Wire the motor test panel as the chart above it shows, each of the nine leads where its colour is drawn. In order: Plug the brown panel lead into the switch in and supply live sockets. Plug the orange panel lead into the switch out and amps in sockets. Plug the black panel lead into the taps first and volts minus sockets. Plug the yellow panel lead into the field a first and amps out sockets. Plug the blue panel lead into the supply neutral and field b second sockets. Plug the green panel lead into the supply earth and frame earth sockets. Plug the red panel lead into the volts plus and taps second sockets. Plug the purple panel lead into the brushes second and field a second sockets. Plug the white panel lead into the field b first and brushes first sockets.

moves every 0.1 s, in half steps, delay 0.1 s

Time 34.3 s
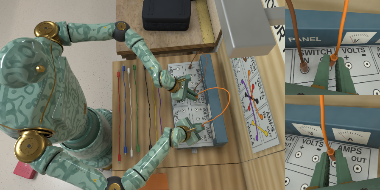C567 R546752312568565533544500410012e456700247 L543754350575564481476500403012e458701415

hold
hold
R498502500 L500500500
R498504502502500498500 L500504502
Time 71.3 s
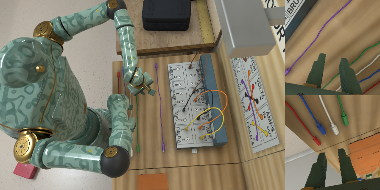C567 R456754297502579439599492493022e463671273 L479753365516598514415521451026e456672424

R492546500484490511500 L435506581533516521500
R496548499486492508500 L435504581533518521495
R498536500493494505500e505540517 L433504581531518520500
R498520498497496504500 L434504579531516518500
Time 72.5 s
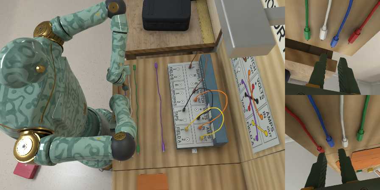C567 R455766297501571430600500502022e465682281 L449765404497573568400502493021e458675418

L498514500506502503500
hold
hold
hold
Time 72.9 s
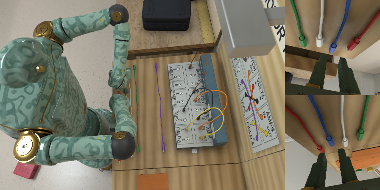C567 R455766297501571429600500502022e465682281 L449768404496571571400500495021e459677416

R499512496 L500510508500502500500e500516512
R498524489500498500500 L499522516e499532526
R498532481 L498530520e496546532
R498534479 L500532522e493548537
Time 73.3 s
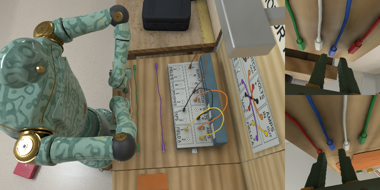C567 R455770295502570429600500503022e465686280 L449772407497571571400500496021e459683420

R497526483 L499524516e492540531
R498516489 L498514510e494526521
L499506504
R498502498
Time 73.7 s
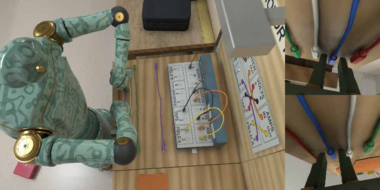C567 R455774292502570429600500503022e465689278 L449776409497571571400500496021e457690425

hold
R500500500500498500478 L498500500500500500479
hold
hold
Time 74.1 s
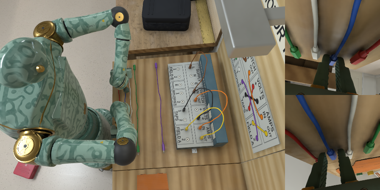C567 R455775292503570429600500504012e465689278 L449776409497571571400500496012e457690425

hold
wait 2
R499488504505502497500 L500488498496498497500
R498476508509506496500 L500474492491494494500
R500460512514510492500 L501454486486490489500
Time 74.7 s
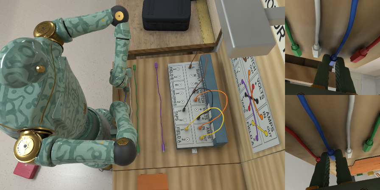C567 R455772293502573431600498502012e465687276 L449773408497573568400502494012e457687426

R501448516518512489500 L503440482483486484500
R506440522521512488500 L514434480479482482500
R511440527523514488500e490454459 L526438483477482481500e475452546
R522442533525516487500 L542444484475482481500e472466552
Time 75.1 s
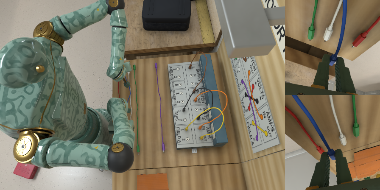C567 R456760298504583444599490491012e463676269 L452760404500583556403513480012e453675435

R532446537525516487500 L554452486475480481500
R539448538525516487500 L562456487476480479500
R543448541525516487500 L565454488476480479500
R543448541525514485500 L566454486474480479500
